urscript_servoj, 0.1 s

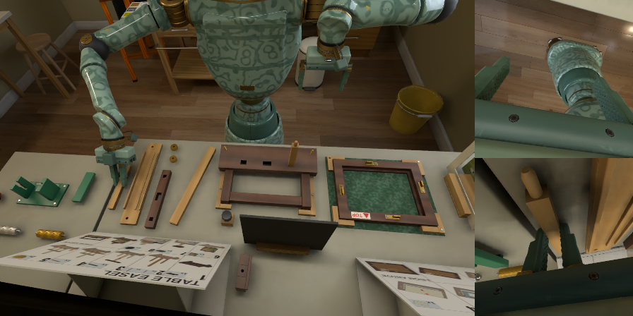R joints 83 61 -92 92 71 -54 59, 615 -380 868, 57 0 -82, 0 100 0, 17. L joints 121 67 -94 139 146 -115 111, 327 251 1044, 0 0 -100, 0 -100 0, 110. Torso joints 293. Base. Camera 991 116 1584, -57 -13 -81, -12 99 -8
servoj([1.4517, 1.0673, -1.6080, 1.5971, 1.2465, -0.9372, 1.0220]) # right
rq_move(216) # right
servoj([2.1063, 1.1711, -1.6408, 2.4343, 2.5436, -2.0043, 1.9348]) # left
rq_move(0) # left
set_torso([0.293])
set_base([0.000, 0.000, 0.0000])

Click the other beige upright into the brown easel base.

servoj([1.4559, 1.0688, -1.6066, 1.5995, 1.2520, -0.9425, 1.0207]) # right
rq_move(255) # right
set_base([0.000, 0.000, 0.0001])
